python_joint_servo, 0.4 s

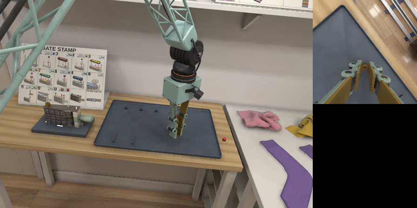R joints 37 38 102 -1 40 -80, 648 -475 72, 1 -2 -100, -69 72 -2, 18. Torso joints 23. Base. Camera -104 -395 644, 86 1 -52, 6 -100 8
arm.servo_j([0.650, 0.657, 1.774, -0.018, 0.694, -1.403])
arm.gripper.move(0.018)
torso.move(0.023)
base.move(0.000, 0.000, 0.000)

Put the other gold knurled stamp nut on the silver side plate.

arm.servo_j([0.541, 0.591, 1.861, 0.003, 0.687, -1.816])
arm.gripper.move(0.010)
